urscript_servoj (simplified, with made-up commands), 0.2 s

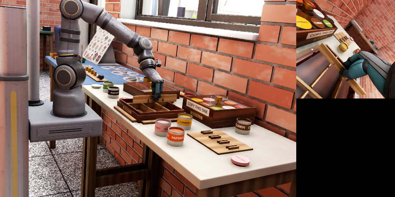R joints 41 -8 20 128 -46 53 95, 344 -211 875, 0 -7 -100, 2 -100 7, 0, tips 14 33 104, 18 46 105, 3 45 105. Torso joints 401. Base. Camera -254 -1258 1175, 46 85 -25, 89 -45 9
servoj([0.7119, -0.1356, 0.3569, 2.2335, -0.8008, 0.9183, 1.6647])
rq_move(254)
set_thumb([0.014, 0.033, 0.104])
set_index([0.018, 0.046, 0.105])
set_middle([0.003, 0.045, 0.105])
set_torso([0.401])
set_base([0.000, 0.000, 0.0000])

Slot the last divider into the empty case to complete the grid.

servoj([0.7113, -0.1291, 0.3586, 2.2394, -0.8055, 0.9127, 1.6746])
rq_move(255)
set_thumb([0.015, 0.044, 0.100])
set_index([0.017, 0.039, 0.102])
set_middle([0.003, 0.042, 0.103])
set_base([0.000, 0.000, 0.0001])
